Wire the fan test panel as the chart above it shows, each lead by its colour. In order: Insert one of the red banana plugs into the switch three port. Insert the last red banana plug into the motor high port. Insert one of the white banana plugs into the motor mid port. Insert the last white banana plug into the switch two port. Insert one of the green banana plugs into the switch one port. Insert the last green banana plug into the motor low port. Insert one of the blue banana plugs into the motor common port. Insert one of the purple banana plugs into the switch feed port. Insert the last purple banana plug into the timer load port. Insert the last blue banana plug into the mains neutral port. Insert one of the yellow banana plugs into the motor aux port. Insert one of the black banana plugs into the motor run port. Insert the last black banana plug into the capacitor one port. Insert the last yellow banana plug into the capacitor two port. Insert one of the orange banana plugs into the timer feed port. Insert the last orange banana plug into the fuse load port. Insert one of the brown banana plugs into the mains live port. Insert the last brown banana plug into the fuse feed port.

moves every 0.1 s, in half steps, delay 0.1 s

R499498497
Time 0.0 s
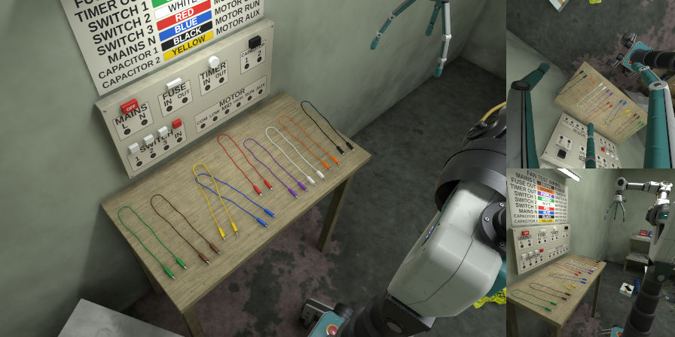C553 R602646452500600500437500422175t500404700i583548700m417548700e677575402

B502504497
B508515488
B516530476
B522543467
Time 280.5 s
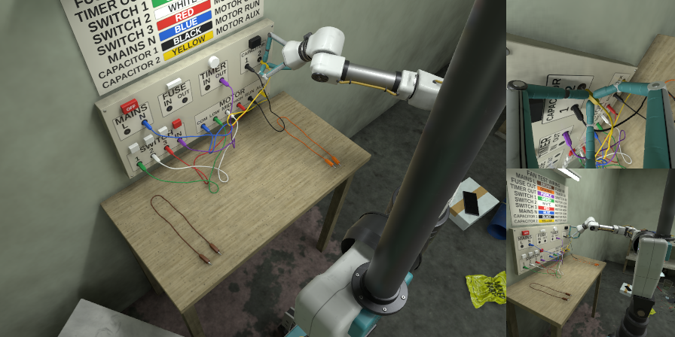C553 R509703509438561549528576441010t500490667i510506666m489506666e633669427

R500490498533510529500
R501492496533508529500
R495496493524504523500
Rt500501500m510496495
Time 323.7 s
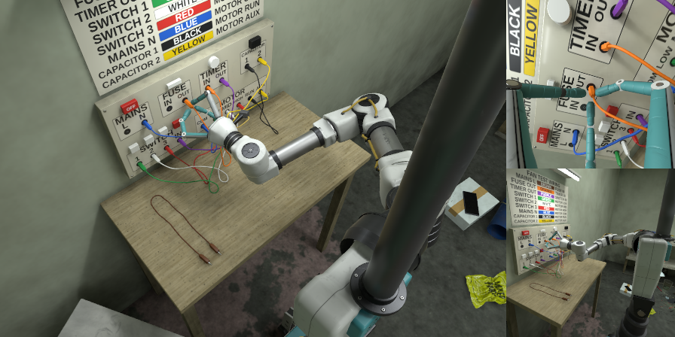C553 R454698459434503575485597482019t500484667i514508668m486508667e585690438

R502504502t500505500m504497500
Rt500505500i496497500m504497500
Rt500505500i496497500m504498500
Rt500505500i496497500m504498500
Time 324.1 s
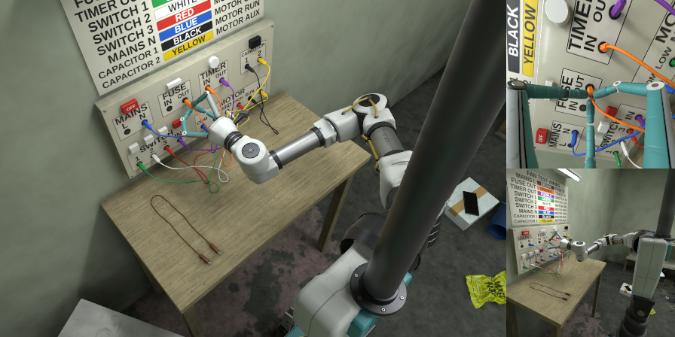C553 R455699459433504575485597482007t500491668i509505668m491505668e586690438

Rt500505500i495498500m501500500
R496494499t500504497i494497496m506497496
R494494501t500505497
R489492504i494496496m507496496
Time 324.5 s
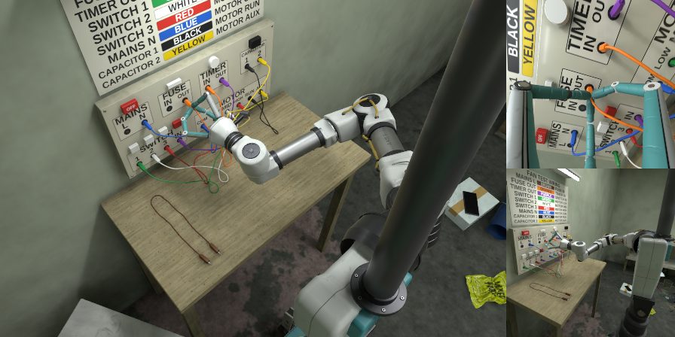C553 R455699459433504575486597482003t500494667i508504668m492505668e586690438

R490492508
R489494516
R485496522
R485496523
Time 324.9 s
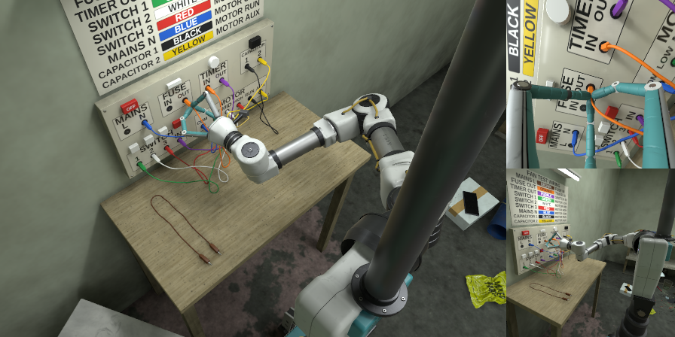C553 R454698459433503574486597482003t500494667i508505667m492505667e585690438

R485494515
R485496513
hold
R485500513
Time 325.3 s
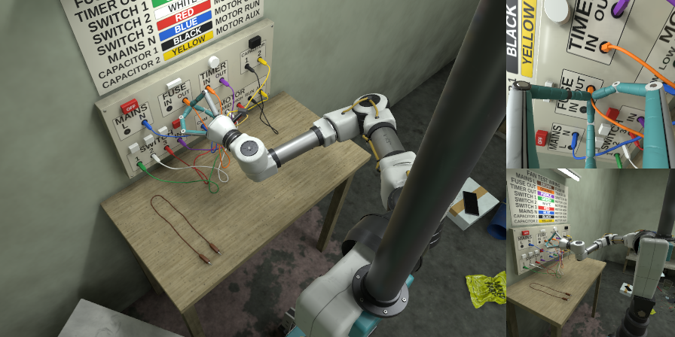C553 R453698460433504574486597482003t500495666i508505666m492505666e585690438

R487500514
hold
hold
R492500509t500502499i495497499m505497499
R495500505t500494501i501501501m498501501
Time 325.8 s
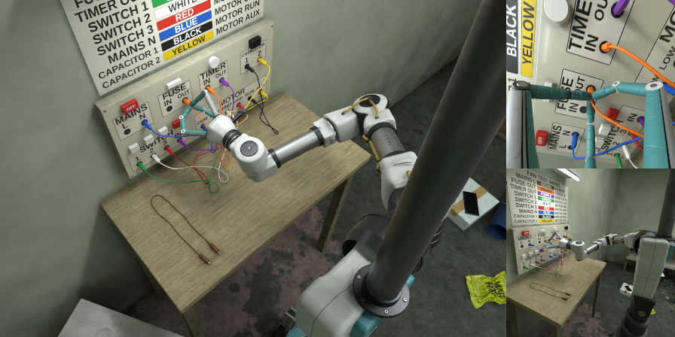C553 R453698460433503574485597482003t500494666i508505666m492505666e585690438

R498500502t500486502i509505502m491505502
R500498498t500484502i511507502m489507502
R506496491t500489500i510505501m491505501
R511494486i504502500
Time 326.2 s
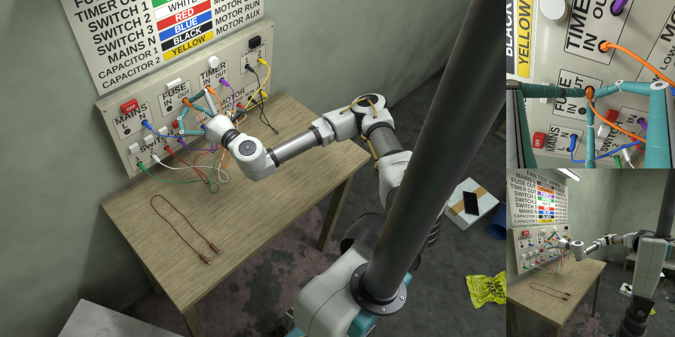C553 R453699461433504575486597482028t500479668i517510668m483510668e585690438

R520488471492498498500t500499500
R532480451481494492500e534472505
R543474427457486483500e553446509
R547474408434478472500t500501500e565420509
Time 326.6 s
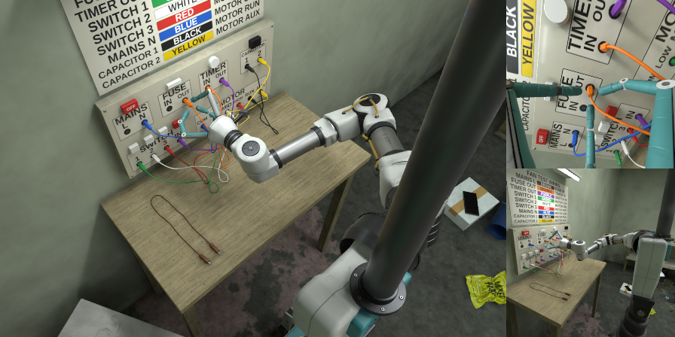C553 R455698458433507574487597479032t500477668i519511667m480511668e587689438

R544484397420472463500e562406506
R538494393413472458500
R530506394411476455500
R523514397408482453500
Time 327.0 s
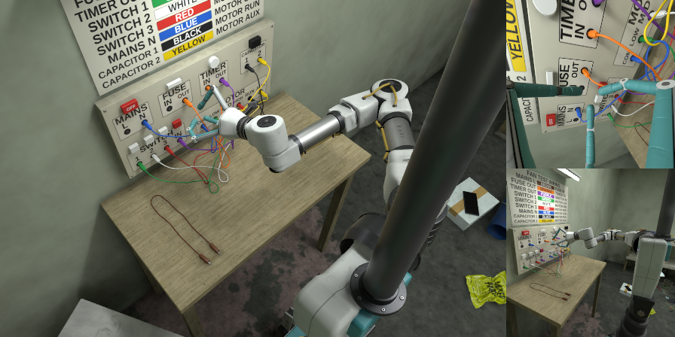C553 R462698442429547552509580440032t500478668i519511667m480511668e596673440

R515520397406492452500
R511524398402508449500
R507528397401526447500e422444502
R504532401404542442500e402456500
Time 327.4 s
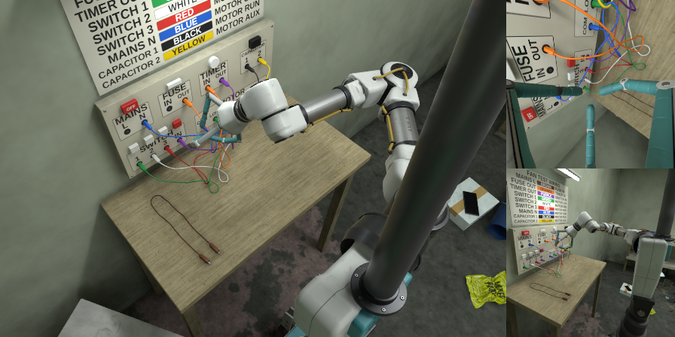C553 R466704425444581518525537411032t500478668i519511667m480511668e589662440

R500536402413556437500e391462496
R498540408424566431500
R496542411438574426500
R495544413450578423500
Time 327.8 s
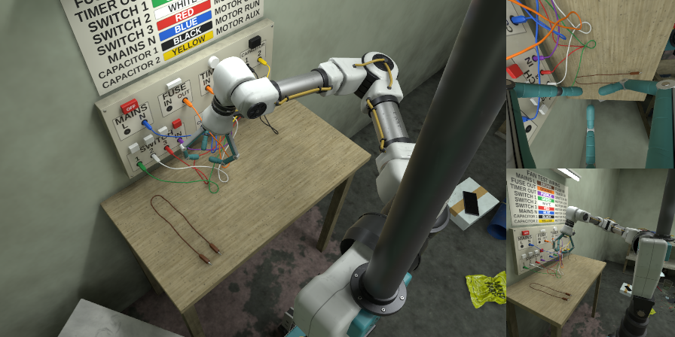C553 R467710411470595491505492400032t500478668i519511667m480511668e576658440

R494548417461582421500
R492550419474586419500e375490464
R492554421486588418500e380492459
R491556423498590418500e383492454
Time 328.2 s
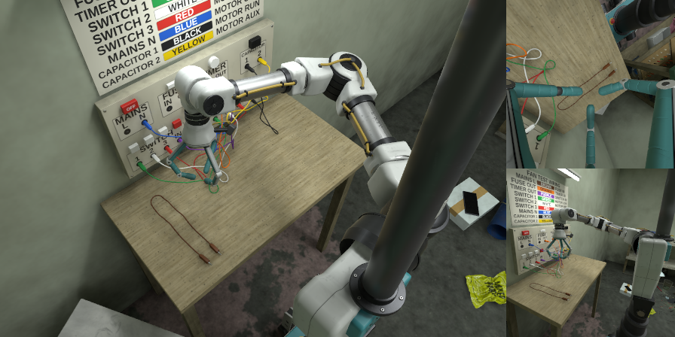C553 R469719395506595471450478416032t500478668i519511667m480511668e551655435

R493558423508592420500e390498451
R493560425518594424500e402502451
R495562425525596429500e415502454
R495566425533598439500e433496460
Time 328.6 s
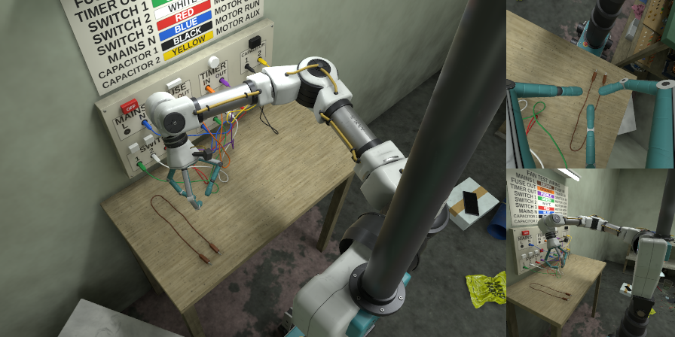C553 R469728383531588465413510451032t500478668i519511667m480511668e535654427

R496570428539602447500
R496574430542604453500
R495582434544604456500
R494590440543602458500e459500469
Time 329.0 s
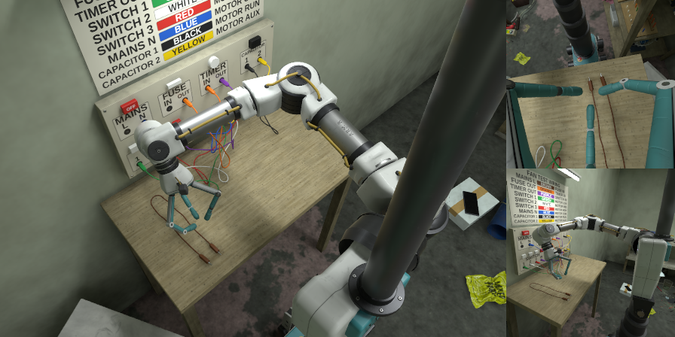C553 R469739372537585463409542506032t500478668i519511667m480511668e527653422

R492594449539592461500e456506467
R493588466530572471500
R492574480520548482500
R494550491512528490500
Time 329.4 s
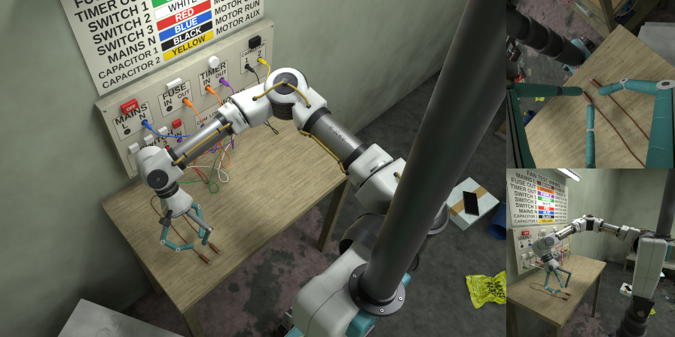C553 R468753365537585463433552553032t500478668i519511667m480511668e521655417

R497528495
R499512496
hold
hold
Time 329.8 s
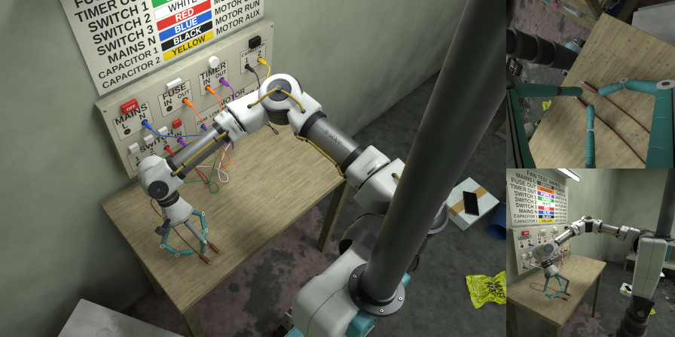C553 R467758364536585463440552561032t500478668i519511667m480511668e520656417

hold
hold
R509510487500494500500t500504500i497498500m504498500
R519524477500488500500t500505500i496498500
R522534472500484500500t500505500i496498500m505497500
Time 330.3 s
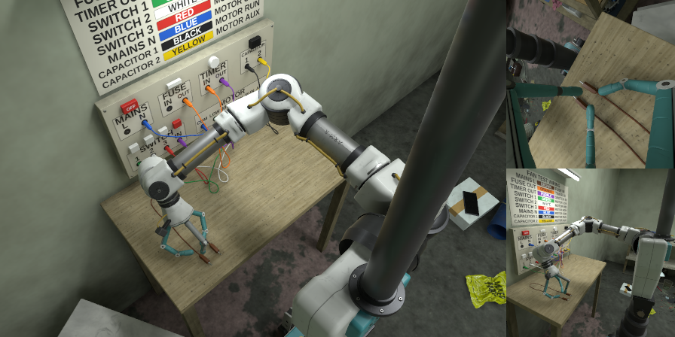C553 R467759364537586463439552560028t500480668i518510667m482510668e520657416

R519534475502486500500t500505500i496498500m504497500
R511528484t500505500i496498500m504497500
R506520491t500505500i496498500m505498500
R503512496500498500500t500505500i496498500m505498500
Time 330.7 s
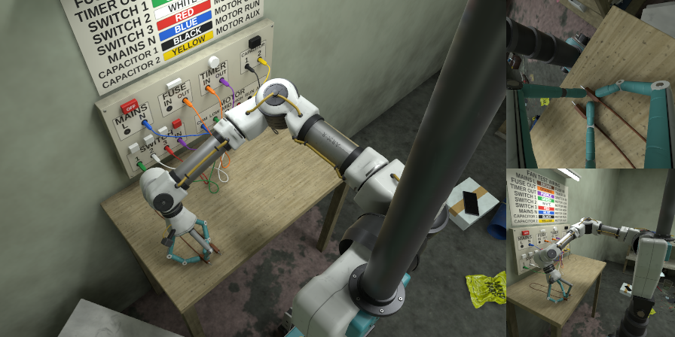C553 R470764361539586466435551556017t500486668i513508667m487507668e518659416

R501508496t500505500i496498500m505498500
Rt500501500i499500500m501500500
Rt500504497i496497497m505498497
Rt500505497i494497497m506498496
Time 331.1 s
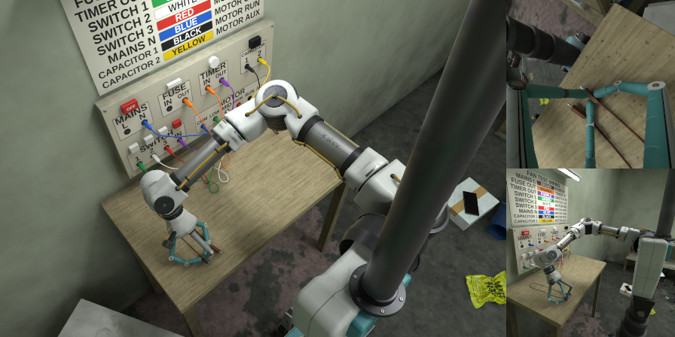C553 R471764361539586467435551556011t500488668i511506668m489505668e518660415

Rm506498497
hold
Rt500504499i494497497m507498497
R503500496t500504499i493497496m508497496
R503492496e500494500
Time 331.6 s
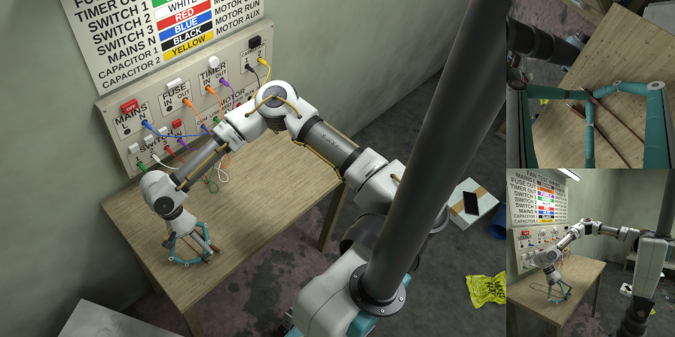C553 R470765361539586467434551556009t500492665i511506667m489505667e518660415

R503482496t500505499i492496495m510496495
R501472496i491495495
R500462498t500504498i490495494m511496494
R500458498t500504498i489495494m512496493
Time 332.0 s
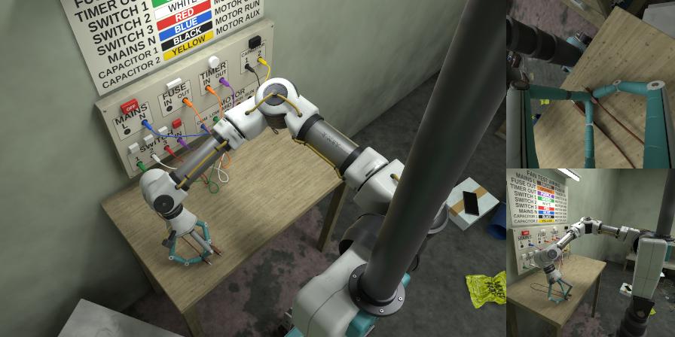C553 R471762361539586467435551555006t500495664i511505667m489504668e518658415

R500466498
hold
hold
hold
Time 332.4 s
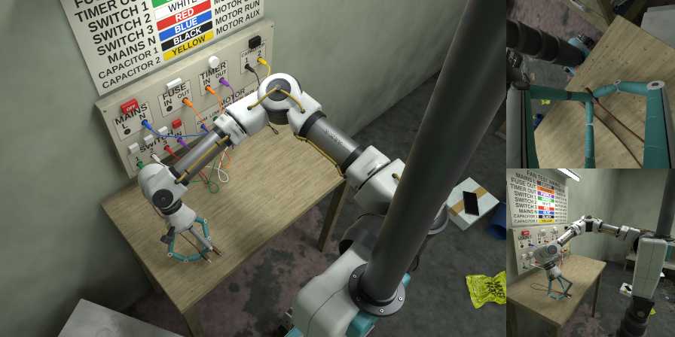C553 R471758361539586467435551555005t500496663i511505668m489504668e519655416

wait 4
R500500498
hold
hold
R498472500498494502500
R495444505493484505500e509480504
R487414516483462515500e515472507
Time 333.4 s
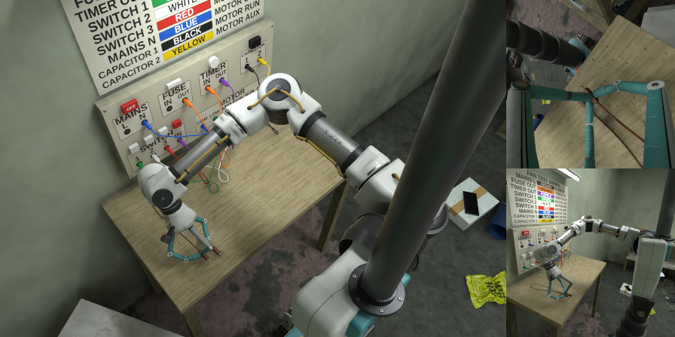C553 R471756361539586467434552554005t500496663i511505668m489504668e520654416

R478398526472436525500
R470396537465416534500
R467400542463404539500
R467408544471398543500t500502500i488495493e511496508
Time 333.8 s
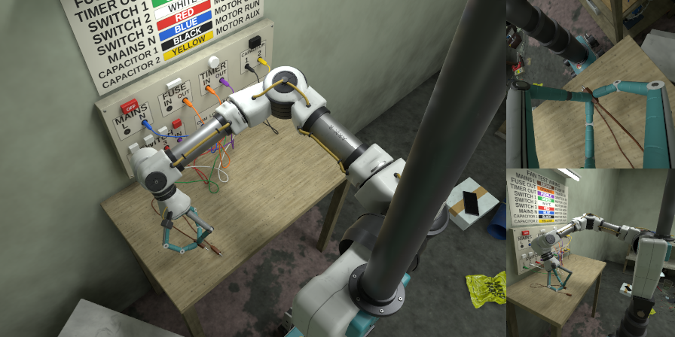C553 R467741365539586467414547522005t500496663i511505668m489504668e523652418

R466414544478394547500e513486507
R465420544488392549500e513478505
R465424544496390550500e515472505
R464430546505390548500e519468506
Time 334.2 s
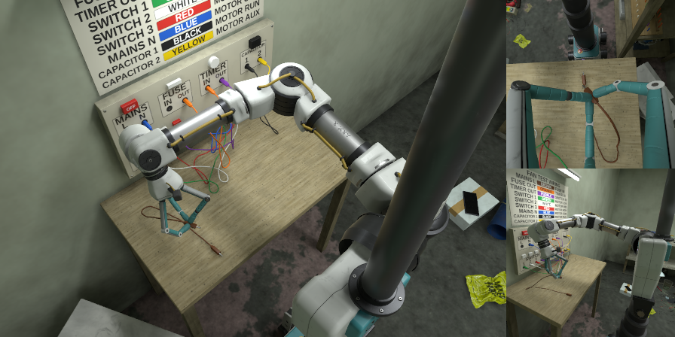C553 R461729373532592477409523466005t500496663i511505667m489504668e525649419

R464434546511390545500
R462436545520390541500
R462442545525388536500
R460444547535388530500e514470501
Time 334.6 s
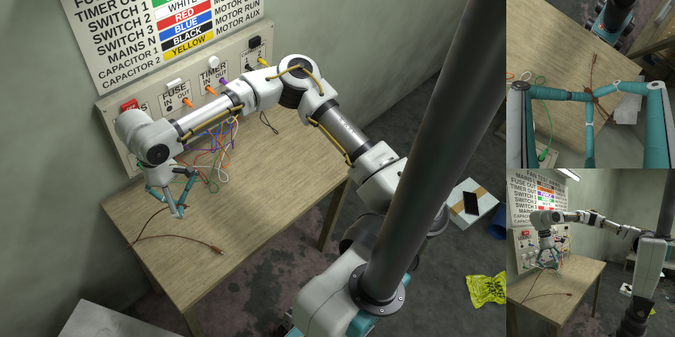C553 R455719382516599497439508421005t500496663i511505667m489504668e528644420

R461448549540390524500e516468501
R459450549547392518500e518464500
R457452552553394513500e516468499
R454458556560396508500t500501501m513496493e511472496
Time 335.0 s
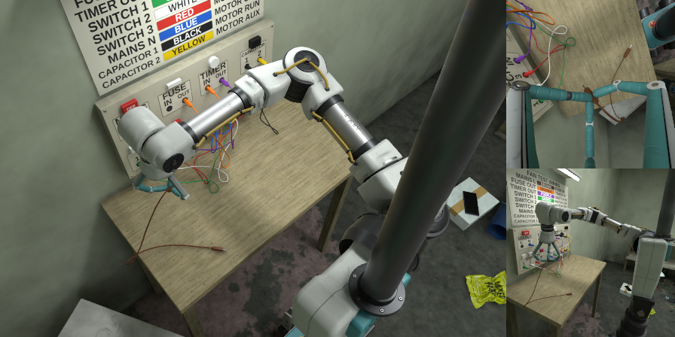C553 R447711392497597522491522403005t500496663i511505667m489504668e530639420

R449460561567400503500e513470497
R443462568574406499500
R438466575578412496500
R428476585578428496500
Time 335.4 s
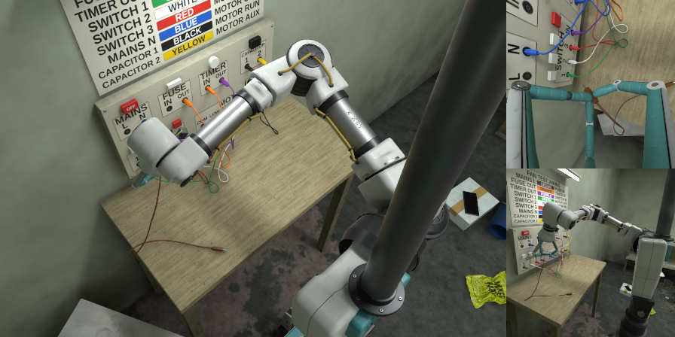C553 R439705403479587545534549420005t500496663i511505668m489504668e532635419

R417486595569446500500
R423494588549468502500
R437500571
R458502547i487496493m513496492
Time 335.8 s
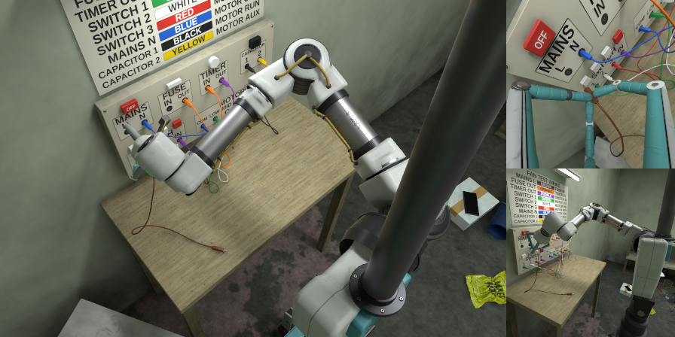C553 R425701420461565565556573460005t500496664i511505668m489504668e530635418

R476502526
R490498510
R498498502502498502500
hold
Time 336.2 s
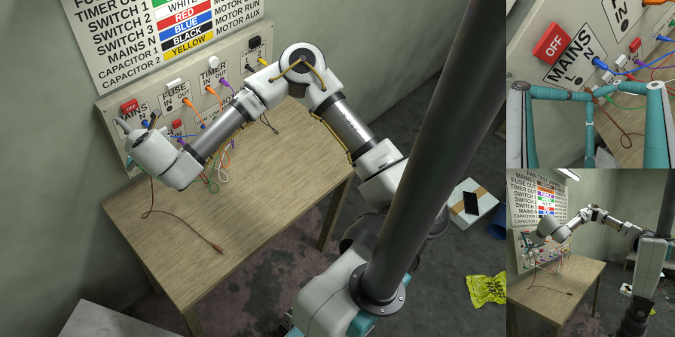C553 R421702425460563566556574463005t500496664i511505668m489504668e529636418

hold
hold
hold
hold
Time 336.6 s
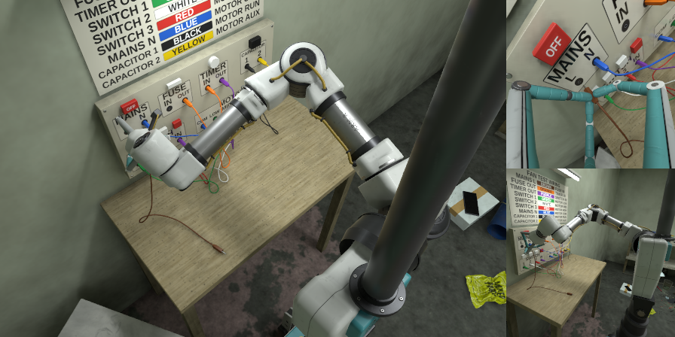C553 R421702425459563566556575464005t500496664i511505668m489504668e530637419

hold
hold
hold
R493496505
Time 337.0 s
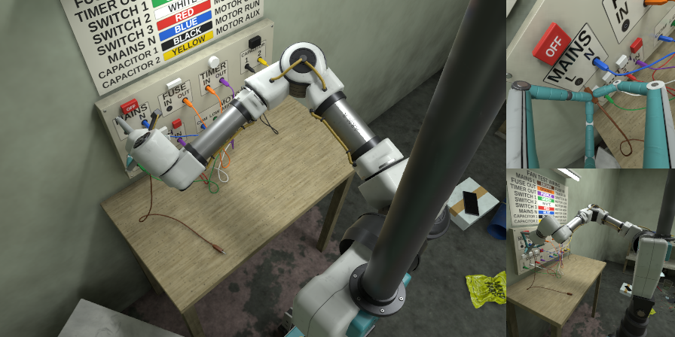C553 R421702425459563566556575464005t500496664i511505668m489504668e530637419

R485494511500498498500
R483496515
R483500511
R489500504500498500500
